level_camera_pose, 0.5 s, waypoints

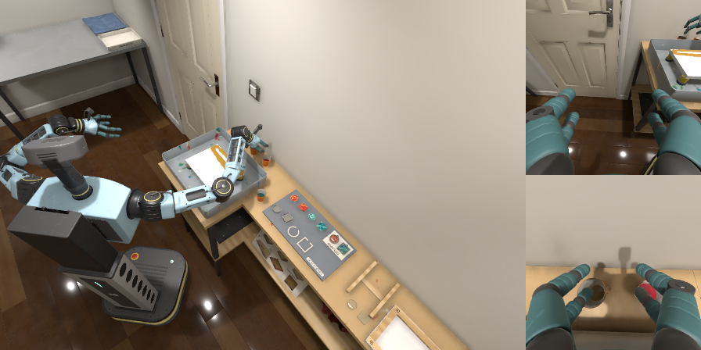R 68 1074 1029, 50 76 43, 65 0 -76, 59, tips 19 -38 131, 19 38 131, -19 38 131, -19 -38 131. L -679 977 1005, 64 52 57, 67 0 -74, 100, tips 19 58 131, 19 -58 131, -19 -58 131, -19 58 131. Base. Camera 1174, 6 79 60, 100 -8 0
R517768507550576543565500424059t500500500i500500500m500500500r500500500 L330744501564552557567500426100t500500500i500500500m500500500r500500500 B500500500

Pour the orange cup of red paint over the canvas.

R528771494547576545569500428060 L330744501564552558567500426100
